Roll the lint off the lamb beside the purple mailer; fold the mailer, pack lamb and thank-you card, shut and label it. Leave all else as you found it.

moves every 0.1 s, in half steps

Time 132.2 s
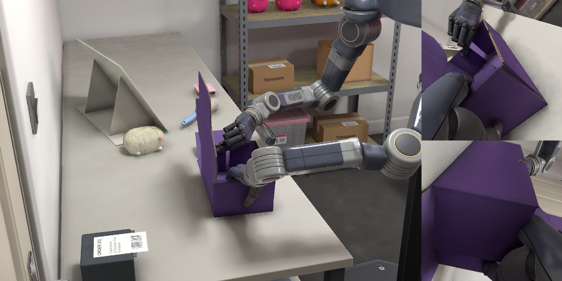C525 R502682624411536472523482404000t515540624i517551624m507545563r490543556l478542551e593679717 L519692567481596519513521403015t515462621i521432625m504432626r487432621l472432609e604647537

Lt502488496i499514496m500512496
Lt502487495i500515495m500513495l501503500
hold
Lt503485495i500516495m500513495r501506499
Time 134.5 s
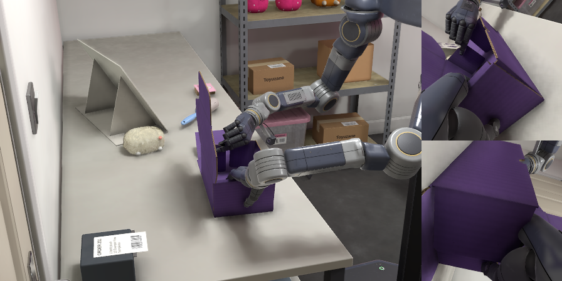C525 R502682624411536472523482404000t515539624i517551624m507545563r490543556l478542551e593679717 L519693566479596517513520403004t515457619i521439624m504438624r488437621l471431609e605647536

L503538499t501500501i500501500m500502500l501501500
L502538501t501501501
L501536503t501501501i500499500m500501500
L503534505i500499500l502501500
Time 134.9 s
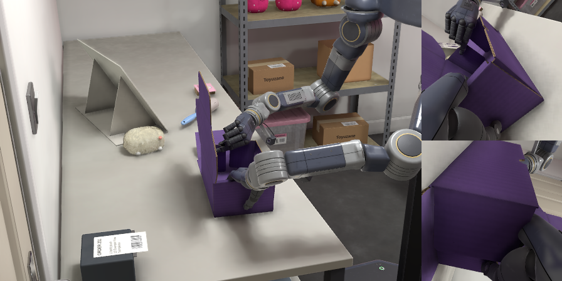C525 R502682624411536472523482404000t515539624i517550624m507545563r490543556l478542551e593679717 L519694567478596518514522403007t515461621i521439624m504439624r488438621l471430609e605648536

L502534507t501500501
L502532507
L502532507t501499500i500499500m500499500l501500500
Lt501499500
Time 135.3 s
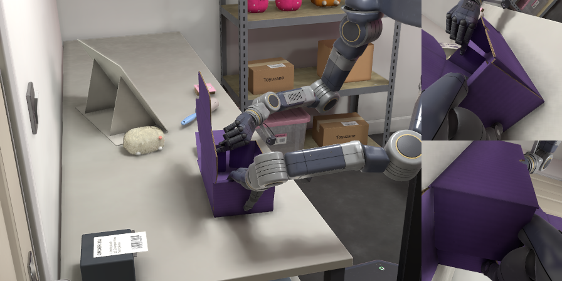C525 R502682624411536472523482404000t515539624i517550624m507545563r490543556l478542551e593679717 L519694567479596519514523404010t515464623i521438624m504439624r488438621l471430609e605648537

L501530503i500499501
L503526499
L503520497m500501500
L503514497i500501500
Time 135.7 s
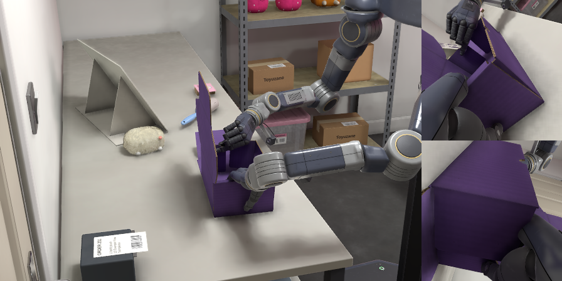C525 R502682624411536472523482404000t515539624i517550624m507545563r490543556l478542551e593679717 L519694567479596520514523404011t515464623i521437625m504438624r488438621l471429609e605648537

L503508497t501498500
L501504496
L501504498t501498500
Lt501498499m500501500
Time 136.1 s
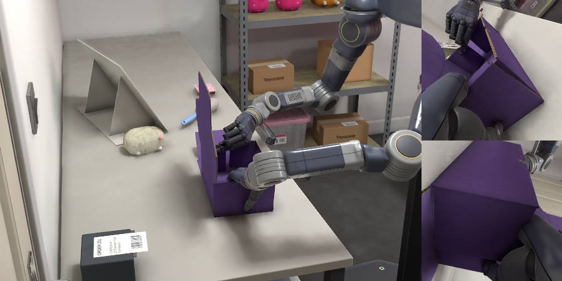C525 R502682624411536472523482404000t515539624i517550624m507545563r490543556l478542551e593679717 L519694567480596518514522403010t515463623i521438625m504439624r488438621l472429609e605648537

Lt501497499i500501500
Lm500502500
Lt501493498i500503499m500503499
Lt503480492i500510497m500506498r500502500l500502500
Lt505467483i499517493m500510496r500504499
Lt505465480i499516493m501510495l501503500
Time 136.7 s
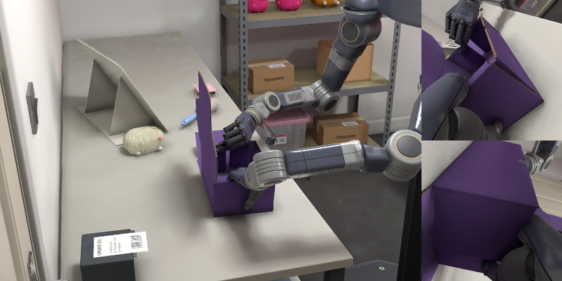C525 R502682624411536472523482404000t515539624i517550624m507545563r490543556l478542551e593679717 L519694567480596518514521403005t515461622i521441624m504441624r488438621l472429609e605648536

Lt505465480i499516493m501511495r500504499l501504500
Lm501512495
Lr501504499
Lr501505499l500503500
L502506501
L502512501
L503518499
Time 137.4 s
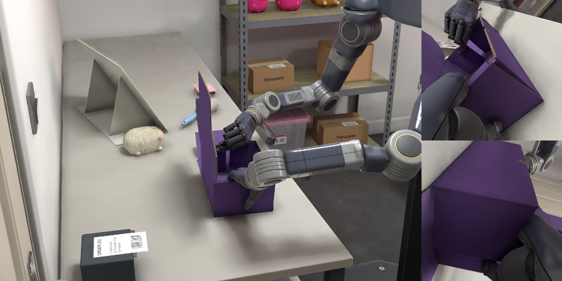C525 R502682624411536472523482404000t515539624i517550624m507545563r490543556l478542551e593679717 L519694567479596518514521403003t515460622i520442624m505442625r488440621l471432609e605648536

L503522499
L501524498
Li500517492m500511495r500505498l502503500
L503524497
hold
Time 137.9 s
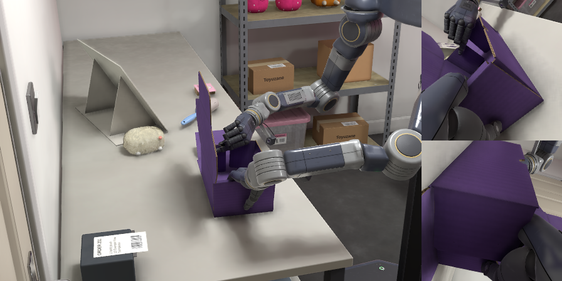C525 R502682624411536472523482404000t515539624i517550624m507545563r490543556l478542551e593679717 L519694567479596518513521403003t515460622i521442623m504442625r487440621l472432609e605648537

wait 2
L502526494t505468482i499515494m501510496l501502500
L503528490t504475488i499511496m501507497r501503499l501501500
L502530492t503482493i500507498m500505498r500502499
L501530496t502487495i500505498m500504498r500502500l501501500
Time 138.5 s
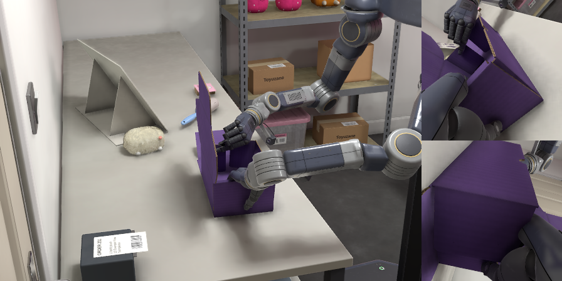C525 R502682624411536472523482404000t515539624i517550624m507545563r490543556l478542551e593679717 L519694567479596518513521403004t515460623i521442624m504441625r487440621l472432609e604648537

L502532501t501490497i500503499m500503499r500501500l501500500
L501532503t501492497i500502499
L501532504t501494498i500501500m500502500
L502532507t501495498
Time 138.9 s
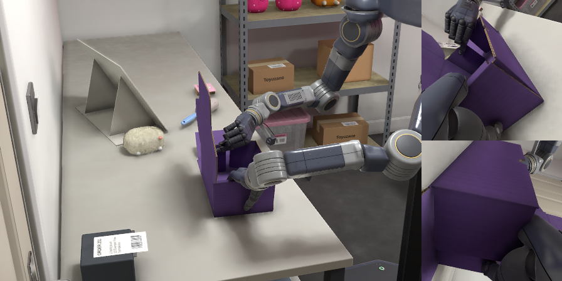C525 R502682624411536472523482404000t515539624i517550624m507545563r490543556l478542551e593679717 L519694567479596518514521403005t515462623i521441624m504441625r488440621l472431609e605648537

L501532509t501495499i500500501l501500500
Lt501495499m500501499
L501530504t501495499i500499500
L502526501t501496499
L503520499
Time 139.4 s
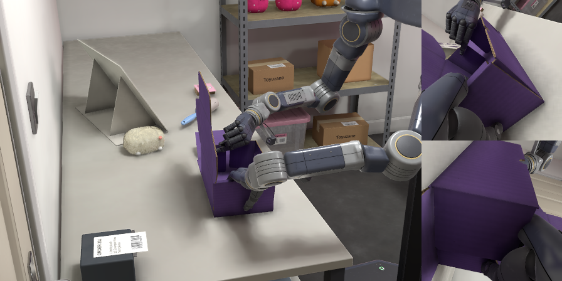C525 R502682624411536472523482404000t515539624i517550624m507545563r490543556l478542551e593679717 L519694567479596519514522404007t515463623i521441624m504441624r488440621l472430609e605649537

L503514497m500501500
L501508496e501496496
L501504498
hold
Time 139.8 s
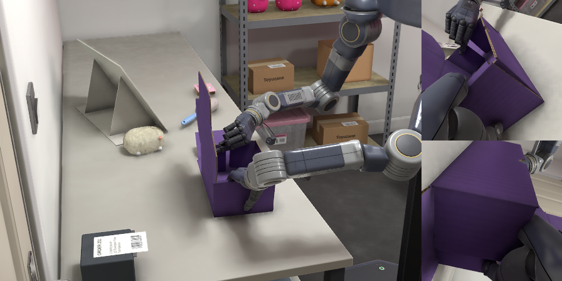C525 R502682624411536472523482404000t515539624i517550624m507545563r490543556l478542551e593679717 L519694567480596518514522403007t515463623i521440624m504441625r488440622l472430609e605648536

Ll500500501
hold
hold
L501502498t501497499l501501500
hold
L501500498
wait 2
Lt501493498i500502500m500503499
Lt502480492i500509497m500506497r500503499
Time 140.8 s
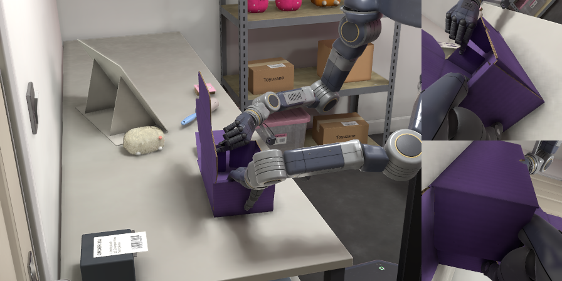C525 R502682624411536472523482404000t515539624i517550624m507545563r490543556l478542551e594679717 L519694567480596518514521403007t515463623i521441624m504441625r488440622l472429609e605648536

Lt505467483i499516493m500510495r500505498l500502500
Lt505464479i499517492m501511494r501506498l500503500
Li499517492m501512494
L500500500t506465480l501504499
hold
L500502500r500506498
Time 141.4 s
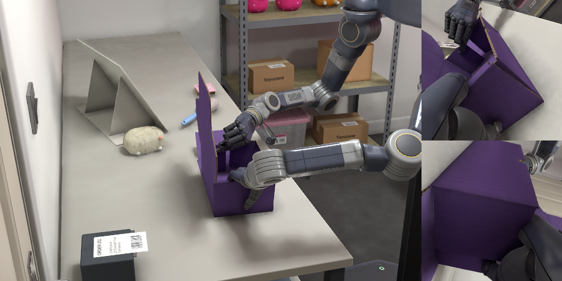C525 R502682624411536472523482404000t515539624i517550624m507545563r490543556l478542551e594679717 L519694567480596518514521403003t515460622i519442624m505442625r488440621l472431609e605647536

L500506500l500502500
L502512501
L501518498
L501524498
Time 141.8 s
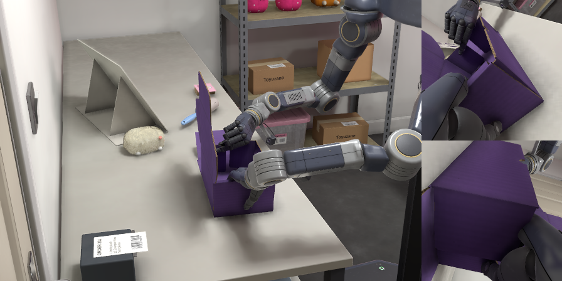C525 R502682624411536472523482404000t515539624i517550624m507545563r490543556l478542551e593679717 L519694567480596518514521403003t515460622i519443624m505442625r487441621l472432609e605648536

hold
L501524496t506464479m500511495
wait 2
L502526494t505470484i501514494m500509496r501505498
L503528490t504478490i501510497m500507498r501504499l501501500
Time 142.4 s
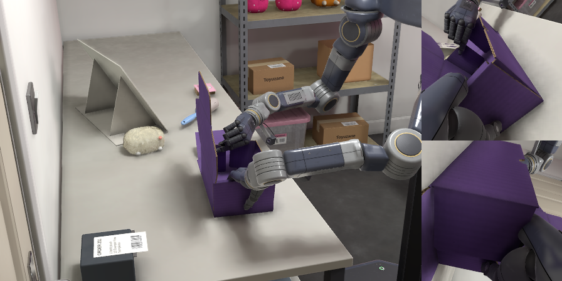C525 R502682624411536472523482404000t515539624i517550624m507545563r490543556l478542551e593679717 L519694567479596518513521403003t515460622i520442624m504442625r488440621l472432609e605648537

L502530492t502484494i501506498m500505498r500503499
L501530496t502488496i500504499m501504499r500502499
L502532501t501491497i500503499m501503499l501500500
L501532503t501492498i500502500
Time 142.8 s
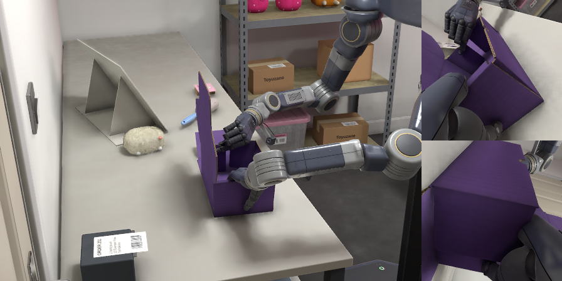C525 R502682624411536472523482404000t515539624i517550624m507545563r490543556l478542551e593679717 L519694567479596518514521403005t515462623i521442624m504441625r487440621l472431609e605648537

L501532504t501493498i500501500m500502499r500501500
L500532506t501494498
L501532509t501495499i500500499l500500501
hold
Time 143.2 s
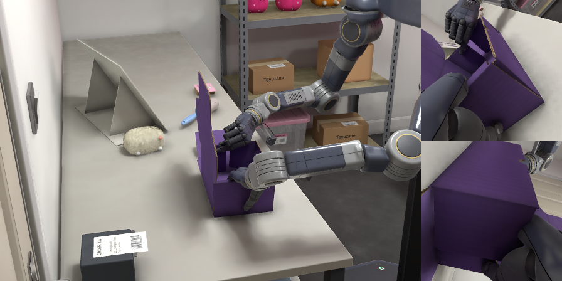C525 R502682624411536472523482404000t515539624i517550624m507545563r490543556l478542551e593679717 L519694567479596519515522404006t515463623i521442624m504442625r487440622l472430609e605648537

L501530503t501495499i500499500m500501500
L503526499l501501500
L503520499t501495499
L501514496
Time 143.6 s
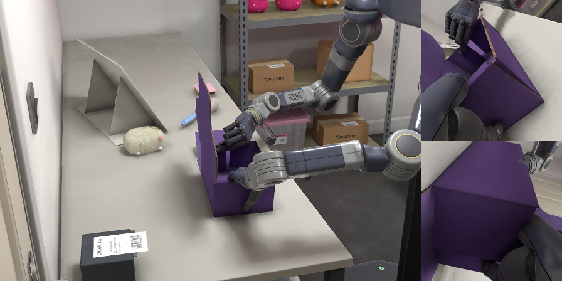C525 R502682624411536472523482404000t515539624i517550624m507545563r490543556l478542551e593679717 L519694567479596518514522403007t515463623i521441624m504441625r487440622l472430609e605648537

L501506496
L501500496
hold
Lm500502499
Lr500502499
hold
Lt501492497i500503499m500503498l500501500
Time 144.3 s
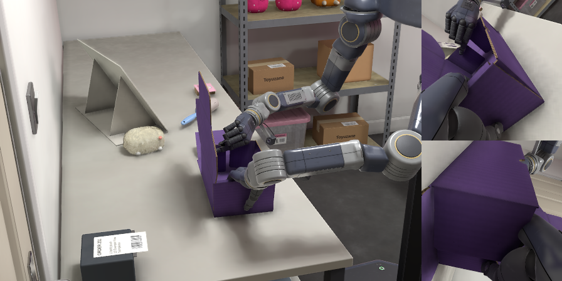C525 R502682624411536472523482404000t515539624i517550624m507545563r490543556l478542551e594679717 L519694567480596518514521403005t515462623i521442624m504441625r487440622l472430609e605648537

L503502499t502479491i500509497m500507497r501504499
Lt505466482i499517493m500511495r501505498l500502500
Lt506463478i499518492m501512494r501506498l500503500
Lr501507498
L500500500m501512494l500503500
Lt506464479l500504500
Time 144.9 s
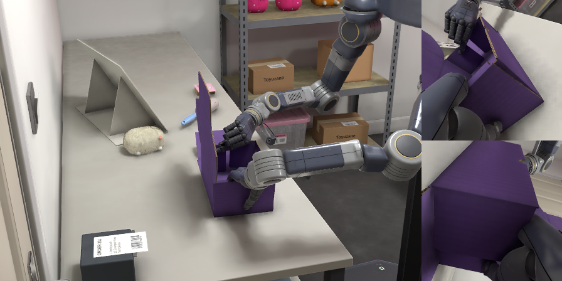C525 R502682624411536472523482404000t515539624i517550624m507545563r490543556l478542551e594679717 L519694567480596518514520403003t515461623i519443624m504442625r488441622l472431609e605648536

Lr500507497
L501502498
L501506498l501503500
L501512498
L501518498
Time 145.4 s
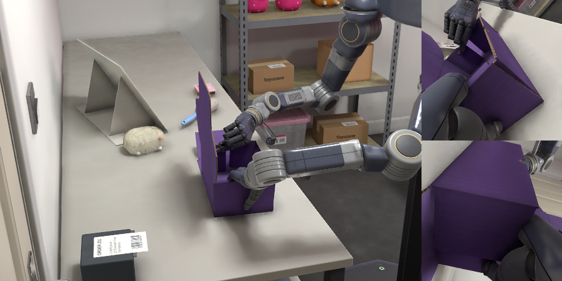C525 R502682624411536472523482404000t515539624i517550624m507545563r490543556l478542551e593679717 L519694567480596518513521403003t515461623i519443624m504442625r487441622l471433609e605648537

L501524496
L501524496
Lm501511495r501506498l501504499
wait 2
L502526492t505469484i501514494m500509496r501505498l501502500
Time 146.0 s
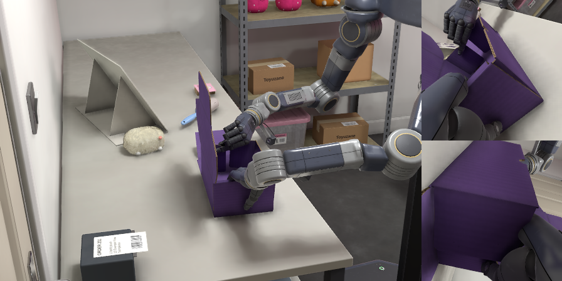C525 R502682624411536472523482404000t515539624i517550624m507545563r490543556l478542551e593679717 L519694567480596518513520403003t515461623i519443624m504442625r487441622l471435609e604648537

L503528490t503476489i501510496m500507497r501504499l501501500
L502530492t502483493i501506498m500505498r500503499
L502530494t502487496i500504499m501504499l501500500
L503532499t501490497i500503500m501503499r500503499
